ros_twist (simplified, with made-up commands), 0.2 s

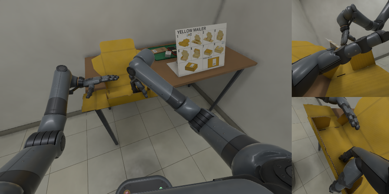R 571 -30 787, -31 -24 -92, 73 56 -39, 83, tips 17 -4 124, 28 95 127, 6 96 125, -17 93 121. L 632 168 768, -12 -57 -81, -31 80 -52, 96, tips 123 0 32, 34 -146 93, 6 -153 101, -22 -144 97. Base. Head -7 49. Camera 125 -9 1260, 66 -8 -75, -12 -99 0

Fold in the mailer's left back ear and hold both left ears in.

right_twist: {linear: {x: 0.000, y: 0.000, z: 0.000}, angular: {x: 0.00, y: 0.00, z: 0.00}}
right_gripper: {position: 0.083}
right_thumb: {thumb_x: 0.000, thumb_y: 0.000, thumb_z: 0.000}
right_index: {index_x: 0.000, index_y: 0.000, index_z: 0.000}
right_middle: {middle_x: 0.000, middle_y: 0.000, middle_z: 0.000}
right_ring: {ring_x: 0.000, ring_y: 0.000, ring_z: 0.000}
left_twist: {linear: {x: -0.082, y: -0.023, z: 0.002}, angular: {x: 0.00, y: 0.00, z: 0.00}}
left_gripper: {position: 0.096}
left_thumb: {thumb_x: 0.000, thumb_y: 0.000, thumb_z: 0.000}
left_index: {index_x: -0.003, index_y: 0.018, index_z: 0.023}
left_middle: {middle_x: 0.000, middle_y: 0.008, middle_z: 0.004}
left_ring: {ring_x: 0.000, ring_y: 0.000, ring_z: 0.000}
cmd_vel: {linear: {x: 0.000, y: 0.000}, angular: {z: 0.00}}
head: {pan: 0.00, tilt: 0.00}
